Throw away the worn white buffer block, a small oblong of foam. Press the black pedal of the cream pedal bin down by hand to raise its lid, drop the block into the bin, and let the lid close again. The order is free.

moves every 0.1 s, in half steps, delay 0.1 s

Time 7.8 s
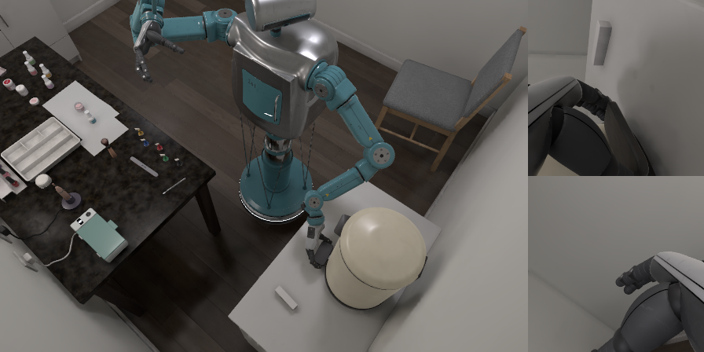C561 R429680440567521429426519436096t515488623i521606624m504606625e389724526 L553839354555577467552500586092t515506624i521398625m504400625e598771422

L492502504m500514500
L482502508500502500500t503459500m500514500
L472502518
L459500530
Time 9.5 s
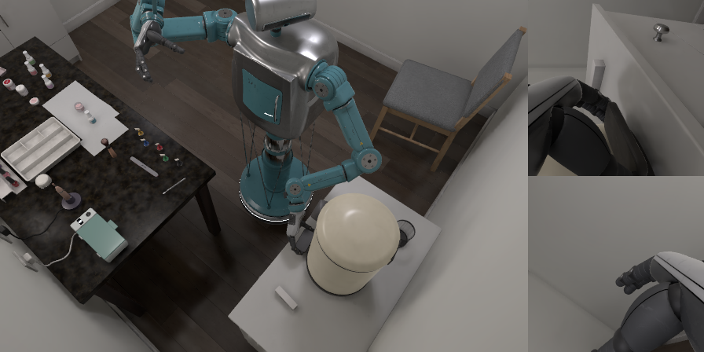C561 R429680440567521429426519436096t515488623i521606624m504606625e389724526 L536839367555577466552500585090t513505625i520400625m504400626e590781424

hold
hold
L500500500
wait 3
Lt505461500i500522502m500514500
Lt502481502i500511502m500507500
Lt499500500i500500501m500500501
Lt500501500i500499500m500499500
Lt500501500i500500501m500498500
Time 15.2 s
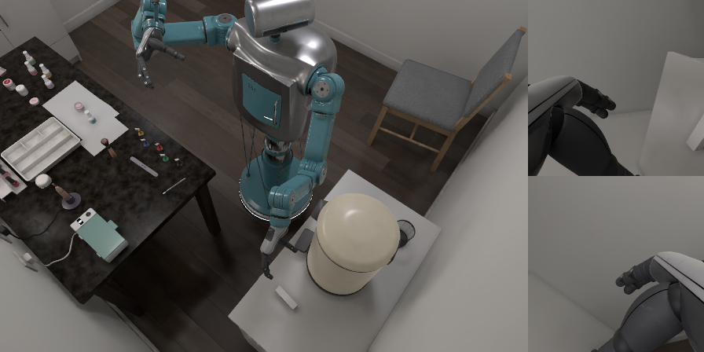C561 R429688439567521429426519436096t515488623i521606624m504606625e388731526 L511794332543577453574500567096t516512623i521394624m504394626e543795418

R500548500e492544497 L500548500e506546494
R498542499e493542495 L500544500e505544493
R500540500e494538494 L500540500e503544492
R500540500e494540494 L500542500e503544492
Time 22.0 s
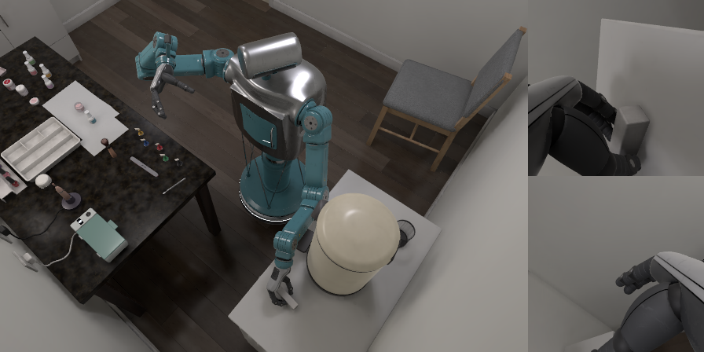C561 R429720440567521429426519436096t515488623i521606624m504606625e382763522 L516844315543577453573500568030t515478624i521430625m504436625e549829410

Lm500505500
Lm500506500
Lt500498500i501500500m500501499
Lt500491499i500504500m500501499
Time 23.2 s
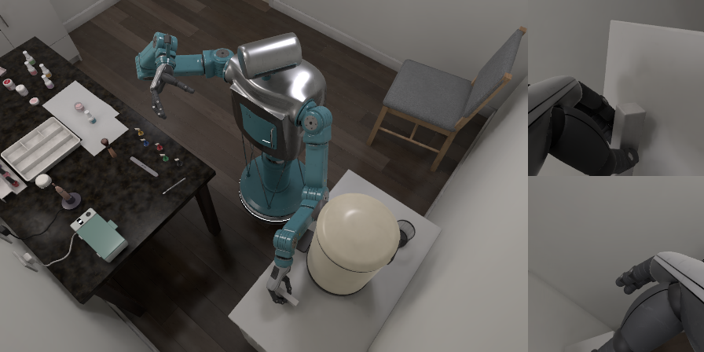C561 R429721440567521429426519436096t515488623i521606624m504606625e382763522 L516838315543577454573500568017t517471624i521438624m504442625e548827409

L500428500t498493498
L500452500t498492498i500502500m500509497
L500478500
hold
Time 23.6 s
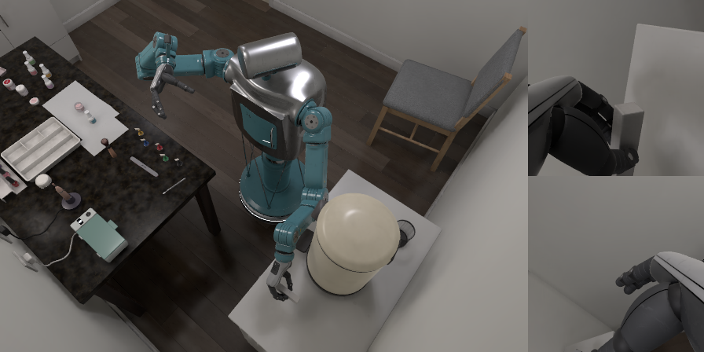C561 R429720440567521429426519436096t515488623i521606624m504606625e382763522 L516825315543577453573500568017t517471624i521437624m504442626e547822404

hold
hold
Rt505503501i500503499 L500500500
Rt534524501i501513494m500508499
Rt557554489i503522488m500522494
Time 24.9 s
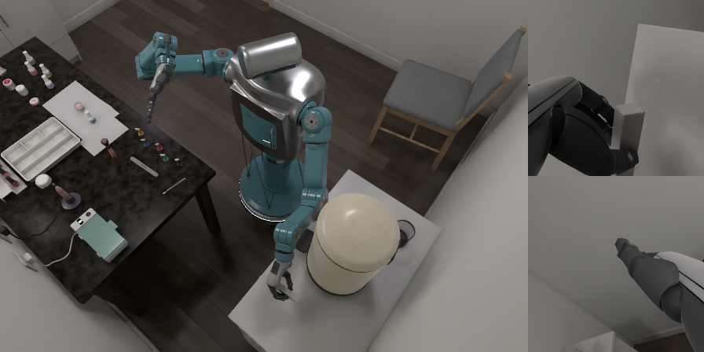C561 R429721440567521429426519435030t558602575i526640601m504653602e382763522 L516824315543577453573500568017t516472624i521438624m503443626e547822404

R524556481493482514500t498501500 L456468497484510486500
R534574476490476522500t499501499 L445456499479514482500
R542584473489474526500 L439452503476518483500
R547588470487472525500 L442450509476520483500t496491498m501509496
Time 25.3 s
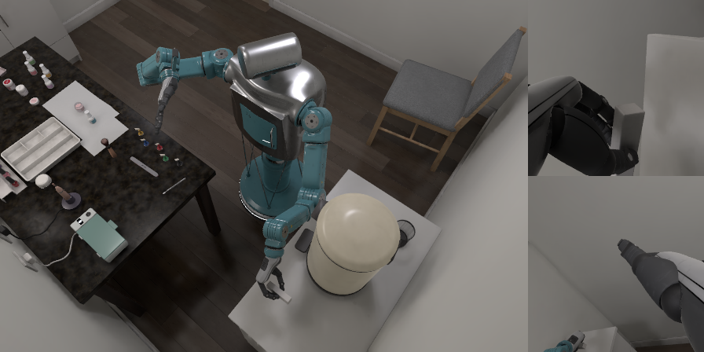C561 R435733436573526437434506425029t556604575i526641600m505654601e381771521 L506817314547566441579500562017t516472624i521438624m503443626e544821403

R548588468489472526500 L448454515476522485500
R550588469489474526500 L454456522477526487500
R551586470488474528500 L461458531477528492500
R555586471488474528500 L469460538481530495500
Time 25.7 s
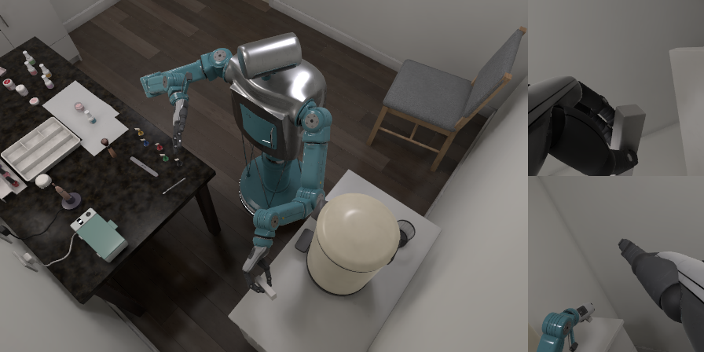C561 R446752430579535449450488414029t555604574i526641600m505654601e383784519 L496807317541550424588501548017t515472624i521438624m503443626e542820403

R556586469490474528500 L479462546484532496500
R558586468490476528500 L490464552485532499500t498489497m501509495
R560584469490476528500 L500466558488532504500t498487496i500502500m501510495
R562584469489476530500 L510468565494534506500t498486496i500503500
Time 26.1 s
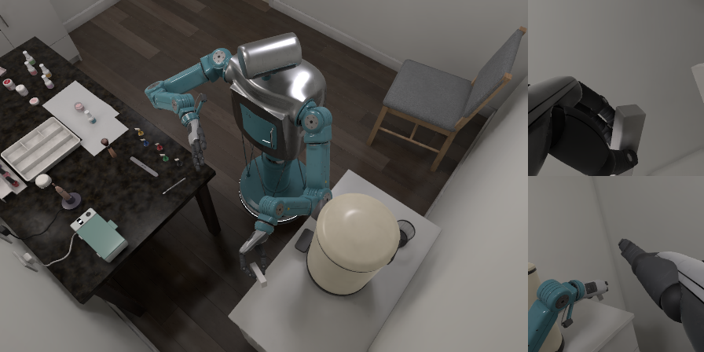C561 R458770424578548461471472408029t556604574i526641600m505654601e386793513 L491798327523539411596504526017t515472624i521438624m503443626e550822404

R564584470489478530500 L518468573497536509500i500503499e567506516
R569584470489478530500 L527468578500534511500m501511495e570504519
R570584470489478530500 L536466581506532513500e572498520
R572584471488478532500 L545462582510532514500e572492520
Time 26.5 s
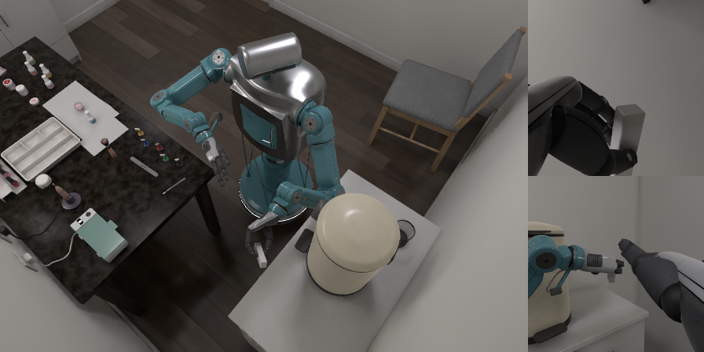C561 R471788418572562469494461408029t556604574i526641600m505654601e392798505 L494792342498538407599511502015t515471624i521439624m503443626e563823407

R572584471488480532500 L551458582514530514500e563490519
R574584472486482531500 L553456581519526513500
R575584474486482531500 L555450577523520513500
R577582475488482532500 L554442573528516512500
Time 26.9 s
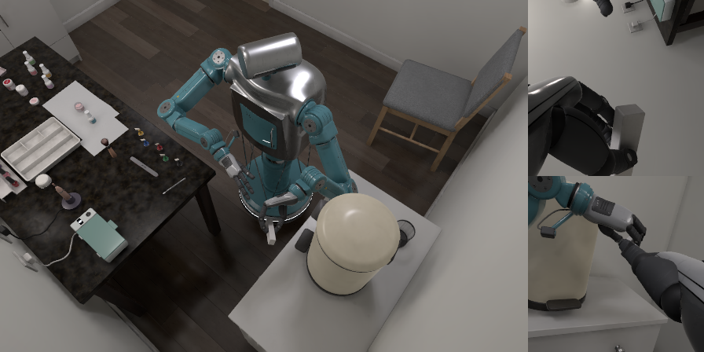C561 R486807412561575473517454413029t555604574i526641600m505654601e400802495 L503783360475545414596521484015t515471624i521439624m503443626e576822411

R580582474488482532500 L555434565530512511500
R580580474486484531500 L553426558531508507500
R581580476486484531500 L548418549535502504500
R580580478486484531500 L543410541536496500500
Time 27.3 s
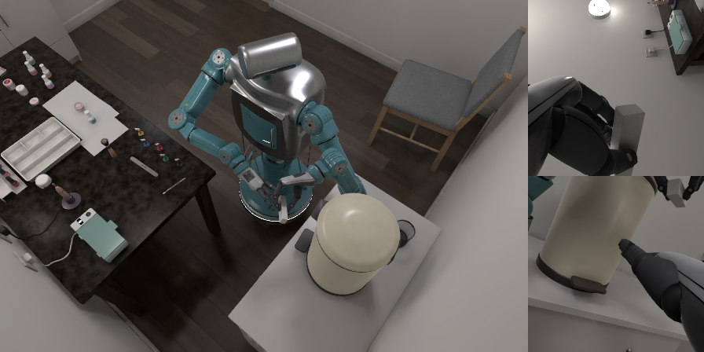C561 R502824406546585473538453420029t556604574i526641600m505654601e412804485 L514770374466560427593530481015t515471624i521439624m503443626e582812407

R576574479487486529500 L536412530535494498500
R566562483489488526500 L525424520529494498500t498488497i500501500
R551548489491492518500 L515442512522494497500t498487496m502511494
R535534491493494512500 L509458505516494497500
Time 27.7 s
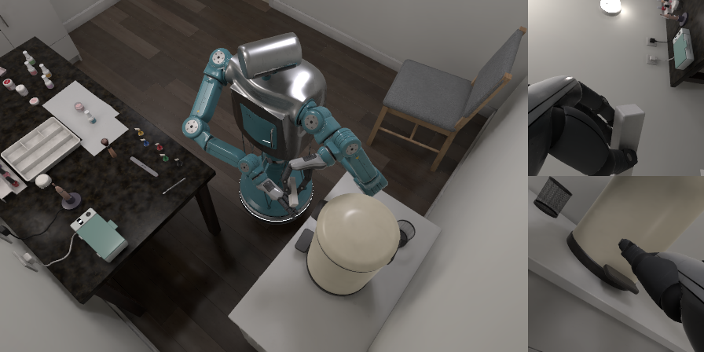C561 R517839402531590469555457429029t556604574i526641600m505654601e427805476 L520754380470575441595532492015t515471624i521439624m503443626e593787403

R522522493495496509500 L506474502509496499500i500502499
R510508497 Lt497492498i500499500m500509496
L501498498m500509496
hold
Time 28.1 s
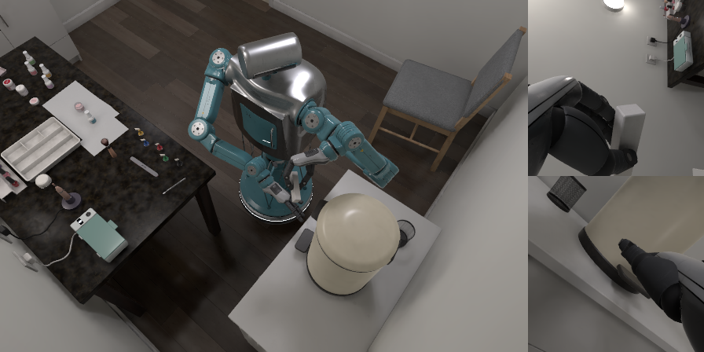C561 R521843401527590467559457432029t556604574i526641600m505654601e433806474 L521750381472579445595531496016t515471624i521438624m504443625e599775407

Lt497494498i500501500m501507497
R501502496 Lt498495499i499500500m501506498
R512508485499502497500
R520516473496504494500
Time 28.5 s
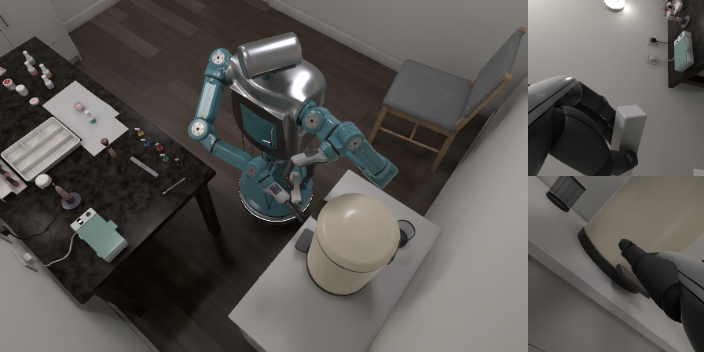C561 R521843401528590467559457431029t556604574i526641600m505654601e433806474 L521750381472579445595531496018t515473624i521438624m504442626e599776407

R530526464494506494500
R531536460494506494500
R525538471495504496500
R514536484
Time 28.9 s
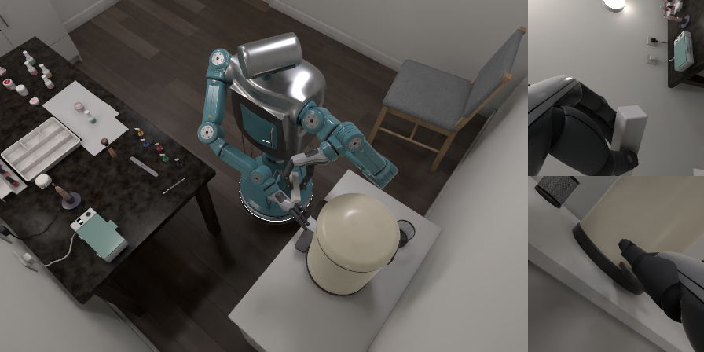C561 R527849393530588463554452431029t556604574i526641600m505654601e442810474 L521750381472579445595531496019t514473624i520438624m504442626e599776407

R506532494
R503528499498500499500
R498526499i500502497
R498530499m500498502
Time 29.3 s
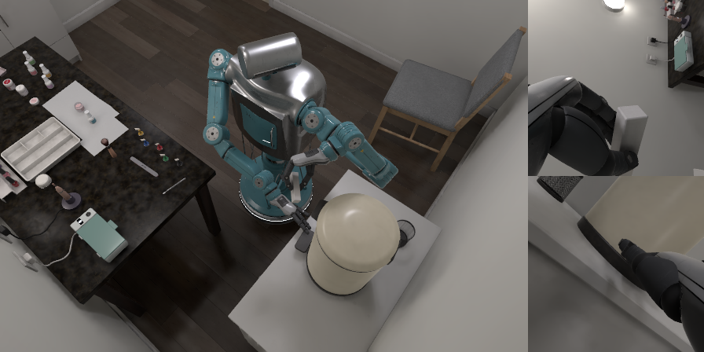C561 R528855392531587461554451432030t556604574i526641600m504656599e447813475 L522750381472579445595531496019t514473625i520438624m504442626e599776407

R498532499i500503496
R498532499i500504495m500496506
R496532499i501503496m500493510
R496534499m500490514e512506502
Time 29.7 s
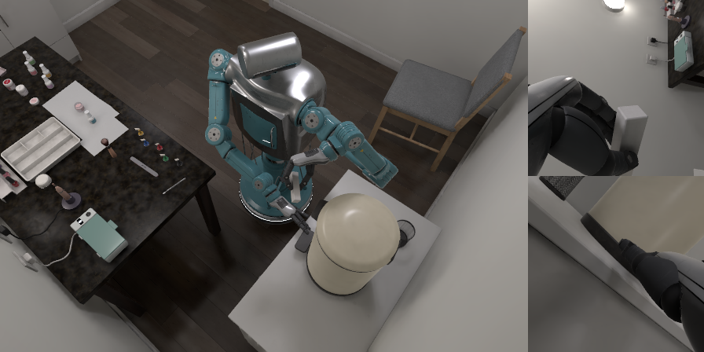C561 R528859392532586460553448433034t556604574i526642599m504664587e449816477 L521750381472579445595531496019t514473625i520438624m504442626e599776407

R496534499i501503496e514508503
R496534501m501485521e512506502
R496530501m501484523
Ri500503496m501481525 Lt500494498i501500500
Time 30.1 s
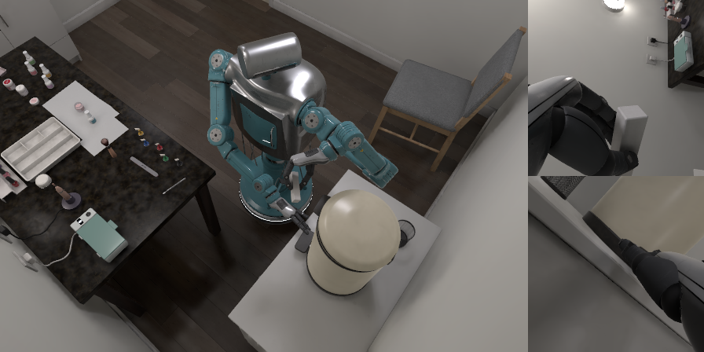C561 R529861392533585458553447434035t556604574i527642599m504665584e451819478 L521750381472579445595531496019t514473625i520438624m504442626e599776407

Rm501480526
Ri500502498m501478527
Ri500502497m501477527
Rm501476527
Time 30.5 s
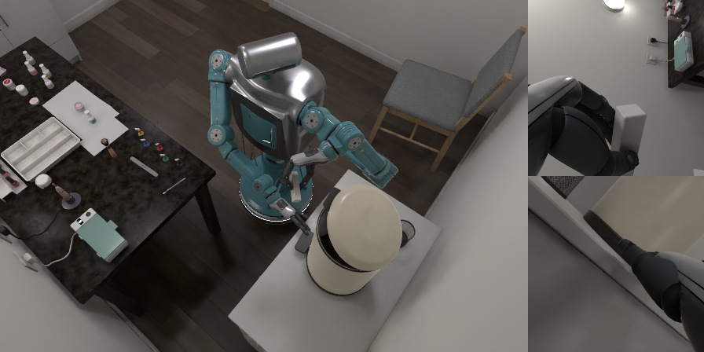C561 R529861392533585458553447434034t556604574i527643598m504662589e451820479 L521750381472579445595531496018t515473624i521438624m504442626e599776407

Rm501475527
Ri500499500m502474526
Ri500499501m502474525
Rm502474525
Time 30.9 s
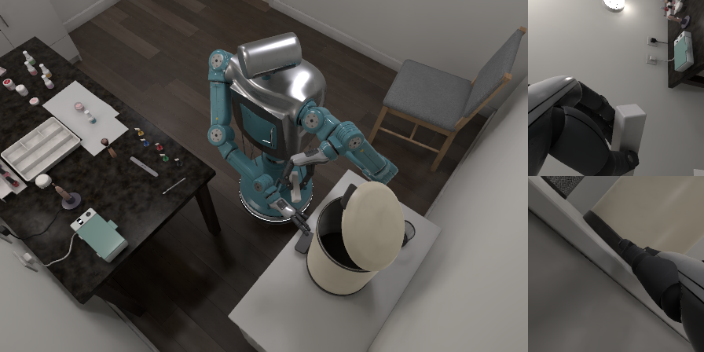C561 R529861392533585458553447434032t556604574i527643597m504658595e451820479 L521750381472579445595531496018t516473624i521438624m504442626e599776407

Rm501473524
Rm501473524
Rm501471524
hold
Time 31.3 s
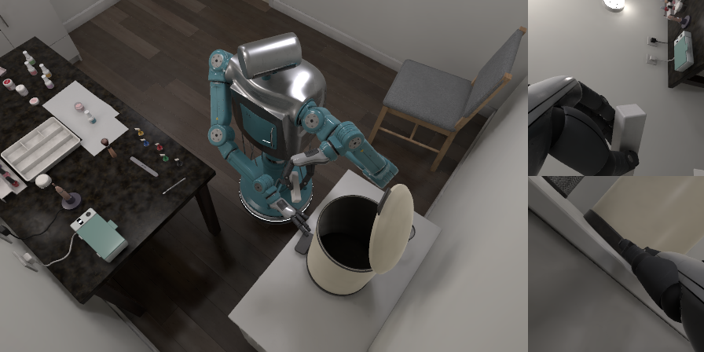C561 R529862392533585459553447433029t556604574i527643597m504653602e452819478 L521750381472579445595531496018t516473624i521438624m504442626e599776407

hold
hold
Rm502475520 L503500475499494502500
L507498447498490506500
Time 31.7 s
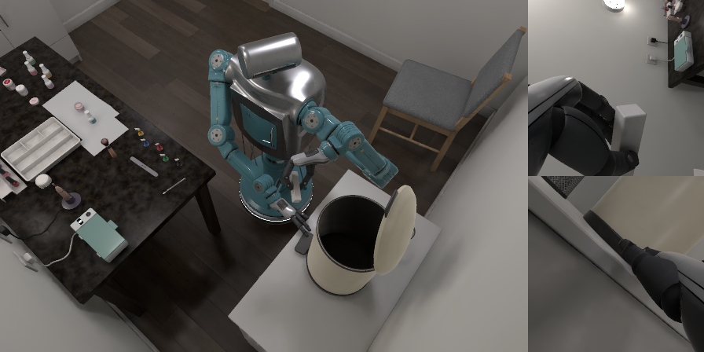C561 R529861392533585459553447434029t556604574i527643597m504652604e452819478 L522749380472579445595531496018t516473624i521438624m504442626e599776407

Rm502476519 L515500423495486509500
L528504412492482510500
L550506416491478507500t499492499i500501500m500508496
Rm502476518 L569504427492476504500t499491499i500502500
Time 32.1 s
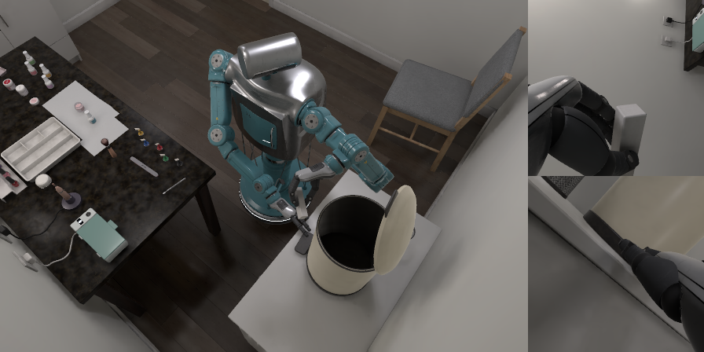C561 R529861392533585459553447434029t556604574i527643597m504652604e452819478 L526750365474575439593537505018t516473624i521438624m504442626e596781405

Rm502477518 L584500443496478501500t499489498i500503499m500509495
L590498456499480497500t499487497i500504499
Rm502478518 L596500465504482495500t499486496m501509495
L598506472506484494500t499485496i499504499
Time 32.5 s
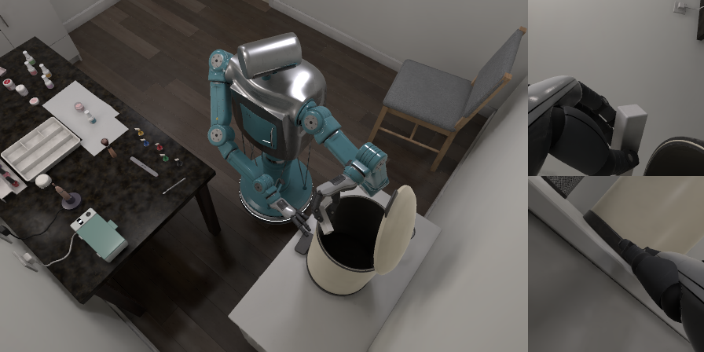C561 R529861391533585459553447434029t556604574i527643597m504652604e452819478 L543749353483573434591538518016t516473624i521439624m504443625e594787404

Rm502478517 L596522477509486493500
Rm502478517 L585542482509488493500m500509496
L560554488506492494500
Rm502479517 L534556493504494495500e495540509
